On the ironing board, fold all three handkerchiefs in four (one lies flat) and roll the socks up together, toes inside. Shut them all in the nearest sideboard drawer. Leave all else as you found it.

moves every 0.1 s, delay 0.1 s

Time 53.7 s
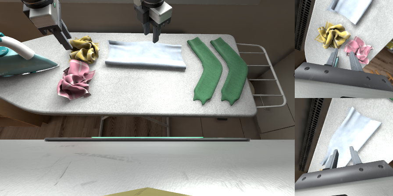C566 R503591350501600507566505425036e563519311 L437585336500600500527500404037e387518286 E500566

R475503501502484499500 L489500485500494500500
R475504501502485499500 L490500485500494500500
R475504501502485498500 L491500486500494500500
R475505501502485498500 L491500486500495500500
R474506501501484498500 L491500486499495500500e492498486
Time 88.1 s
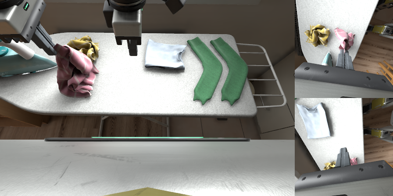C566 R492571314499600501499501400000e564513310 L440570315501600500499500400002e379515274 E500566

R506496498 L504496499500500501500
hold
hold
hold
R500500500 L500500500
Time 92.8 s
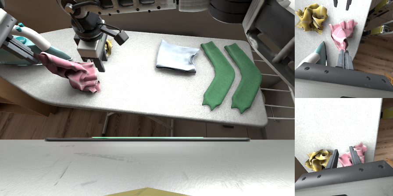C566 R464597325495600500492500400035e536529309 L421582318534594497491500400002e371523255 E500566

R514500504500504500500 L514500511500504500500 B500500520
R514500504500504500500 L513500511500504500500 B500500519
R513500504500503500500 L513499510500504500500e506496516 B500500516
R512500504500503500500 L512499509501503500500e505494513 B500500513
R511500503500503500500 L511500508501503500500 B500500510
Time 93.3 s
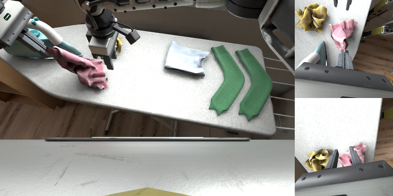C566 R471597327495600501485500401035e543528310 L428582324534594494484499401002e374522264 E500566

R509500502500503499500 L509500506 B500500507
R508500502 L507500505500502500500
R506500501499502500500 L505500504500502500500
R505500501 L505500503
R503501501500501500500 L503500501500501500500
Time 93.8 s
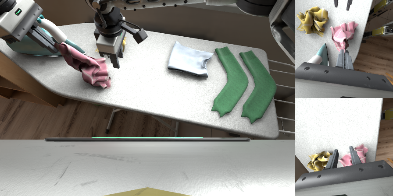C566 R476597328496600501480500402035e547528311 L432582327533594493480500402002e376521270 E500566

L501500501
R500500500
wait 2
R500500500
hold
R499500501500499500500
R497500502500498500500
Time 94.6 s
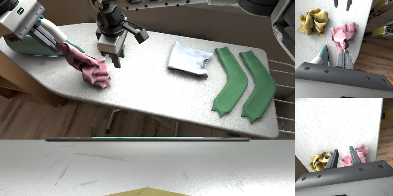C566 R477597328496600501479500402035e548528311 L433582327533594493479500402002e377521271 E500566

R493501503500496499500
R489501505500493499500
R486502506500490499500
R484502507500489498500
R484503507500488498500
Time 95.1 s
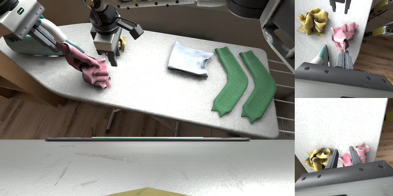C566 R472598331497600500489500401035e542529310 L433582327533594493479500402002e377521271 E500566

R484504507500487498500
R485506507501488499500
R486508506501489499500
R487509505500490500500
R489510504500491500500
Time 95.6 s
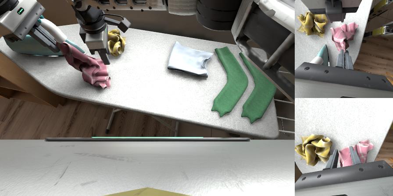C566 R464600334500600500512500401035e529532307 L433582327533594493479500402002e377521271 E500566

R492510503501494500500
R495508501501496500500
R497504501
hold
hold
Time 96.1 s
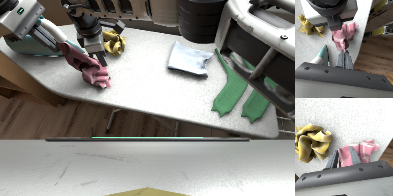C566 R460605336500600500522500402035e523535304 L433582327533594493479500402002e377521271 E500566

hold
L500499500
R500499500e502501501 Le500503500
Re503504502 Le500507499
R500499500e503506503 Le499510499
Re503507503 Le499512499
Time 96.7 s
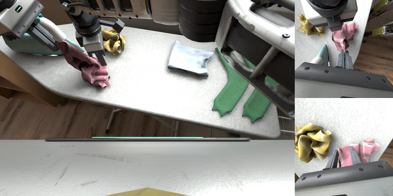C566 R460603336500600501522500402035e524533304 L433580327533594493479500402002e377520270 E500566

Re502508502 Le500514499
R500500500e502508502 Le499514499
Re502507501 L500500500e500511500
Re501505501 L500501500e500508500
R500501500e501503501 Le500505500
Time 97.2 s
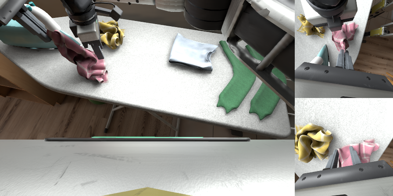C566 R460594336500600500522500402035e525529305 L433571327533594493479500402002e377518270 E500566

R500501500
hold
hold
hold
hold
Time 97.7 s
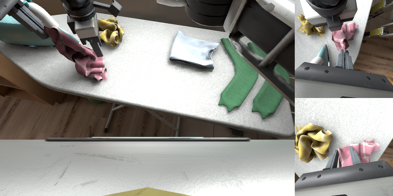C566 R460592336500600500522500402035e525527305 L433569327533594493479500402002e377517270 E500566

hold
R499501499 L500500499
R498502499 L500501498
R497503500 L500502498
R497503500499499500500 L500502497
R497504499 L500502496
R497504499 L500502497
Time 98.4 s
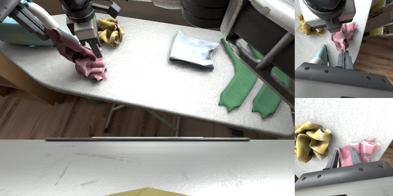C566 R459593336500600500522500402035e524528304 L433570327533594493479500402002e376518269 E500566

R498505500 L499502498
R499505500 L499502498
R499505500 L500502497
R500504500500500501497 L500502497
R500504500500500501509
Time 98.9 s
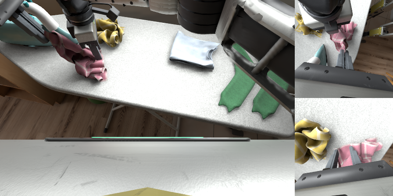C566 R458595335500600499523499403035e522530304 L433571325533594493479500402002e376518268 E500566

R500505500 L500501499
R500506500 L500501498
R500506500 L499502498
R500505500
R500500500 L500500500
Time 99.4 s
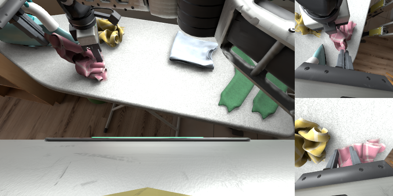C566 R458598335499600499523500403034e522531304 L433572324533594493479500402002e375518267 E500566

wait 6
R500501500
R500503500
R500504500
R500505500
hold
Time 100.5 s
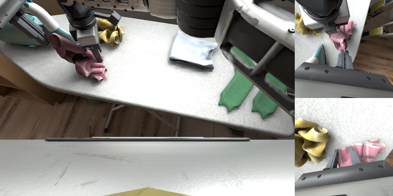C566 R458598335499600500523500403034e522531304 L433572324533594493479500402002e375518267 E500566

R500505500500500500496
hold
R500504500500500500495
hold
R500504500500500500495
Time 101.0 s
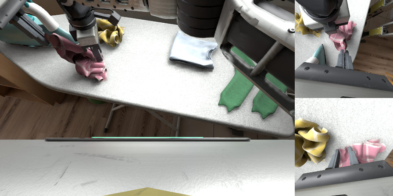C566 R458598335500600500523500403026e522531304 L433572324533594493479500402002e375518267 E500566

hold
R500504500500500500495
hold
R500504500500500500495
hold
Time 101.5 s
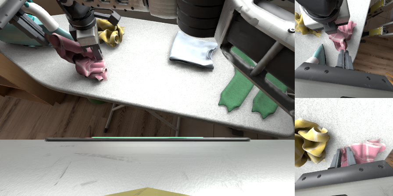C566 R458598335500600500522500403017e522531304 L433572324533594493479500402002e375518267 E500566

R500505500500500500496
hold
R500504500500500500497
hold
R500504501500500500495
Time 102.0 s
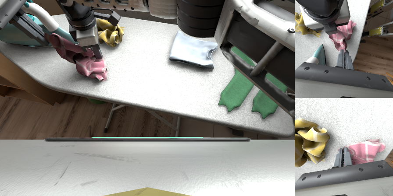C566 R458598335500600500522500403004e522531304 L433572324533594493479500402002e375518267 E500566

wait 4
R500505501
hold
hold
R502502500
R504499500500501500500 L500499502500500501500
R507492498500503501500 L500497502500500502500
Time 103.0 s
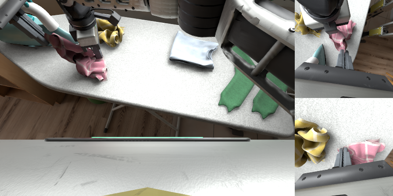C566 R459598335500600500522500403002e523531304 L433572324533594493479500402002e375518267 E500566

R509485496500505502500 L501496502500500503500
R512480495500506502500 L503495502501500503500
R515479495500506501500 L503494502501500503500
R517480494500505501500 L503494502501500504500
R517481493499505500500 L504493501501500504500
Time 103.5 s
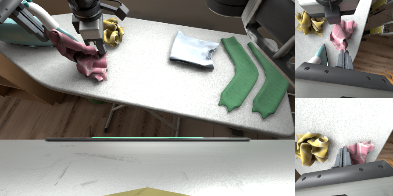C566 R465589333497600501513501401002e533526308 L434569325528596494479500402002e376517269 E500566

R518481492499505500500 L506493501500500503500
R518482492499504500500 L507493500500501503500
R519482492500504500500 L507492500501500503500
R520483491500504500500 L508491500501500503500
R520483491499505500500 L509491500500500503500
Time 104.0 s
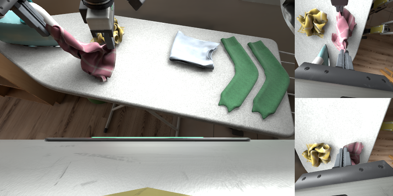C566 R475579328496600501505501400002e545519311 L437565325522597496479500402002e378515272 E500566

R520483492499505499500 L510492500500500504500
R521484492499504499500 L510492500501500504500
R521484491500504500500 L510491500501500503500
R521484491500505500500 L510491499501500503500
R520483492499505500500 L510491499500500503500
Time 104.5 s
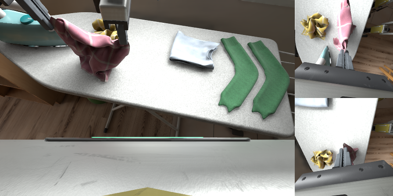C566 R486570324496600501496501400002e558514311 L442560325516599497479500402002e381512277 E500566

R520483492499504499500 L510491500500500503500
R520484492499504499500 L511491501501500503500
R520484492500504499500 L511491500501500504500
R521484492500503499500 L512491500501501504500
R521484492500503499500 L513491500501500503500
